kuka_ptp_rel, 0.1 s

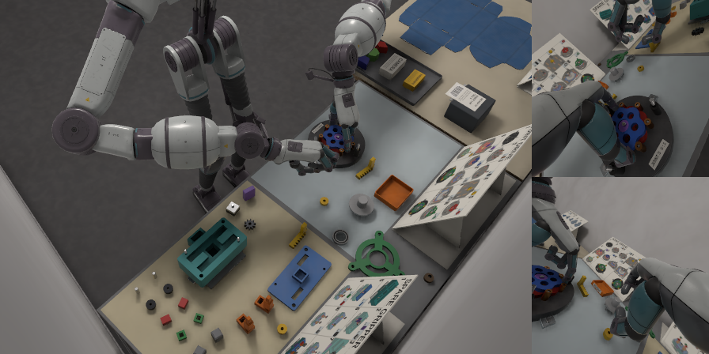R joints 46 58 -60 119 27 -24 34, 621 -101 972, 38 33 -86, 65 57 50, 17, tips 24 32 133, 26 84 135, 9 55 93. L joints 48 49 -65 126 26 -71 51, 528 89 901, 0 1 -100, -94 35 0, 64, tips 21 -1 153, 22 -116 155, 9 -55 79. Torso joints 553. Base. Camera 1150 -829 2249, -40 38 -83, 66 75 3

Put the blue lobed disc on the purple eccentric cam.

R: GRIP(17.7)
L: PTP_REL {A1 -0.03, A2 -0.05, A3 -0.02, A4 -0.14, A5 -0.03, A6 0.09, A7 -0.04}
L: GRIP(48.5)
